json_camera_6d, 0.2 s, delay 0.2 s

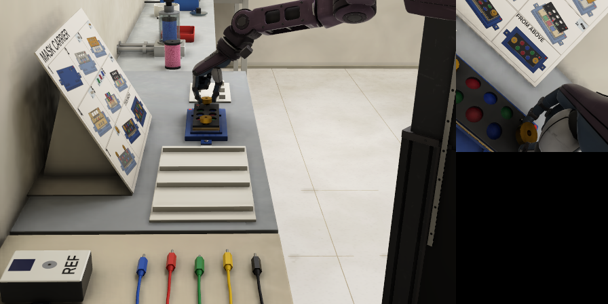R -51 -129 1540, -1 92 39, -100 0 -3, 10, tips 7 24 105, 18 55 106, 6 37 58, -8 35 52, -18 34 47. Base. Camera 522, 1 -92 -38
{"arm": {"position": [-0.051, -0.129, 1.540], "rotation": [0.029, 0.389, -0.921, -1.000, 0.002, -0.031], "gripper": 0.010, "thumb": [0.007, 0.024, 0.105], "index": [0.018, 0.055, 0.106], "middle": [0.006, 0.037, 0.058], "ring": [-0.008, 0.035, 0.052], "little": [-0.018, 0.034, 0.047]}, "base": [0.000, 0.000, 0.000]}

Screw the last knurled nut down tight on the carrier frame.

{"arm": {"position": [-0.051, -0.130, 1.540], "rotation": [0.028, 0.389, -0.921, -1.000, 0.002, -0.030], "gripper": 0.011, "thumb": [0.014, 0.021, 0.104], "index": [0.012, 0.058, 0.105], "middle": [0.006, 0.037, 0.059], "ring": [-0.008, 0.035, 0.052], "little": [-0.018, 0.034, 0.046]}, "base": [0.000, 0.000, 0.000]}
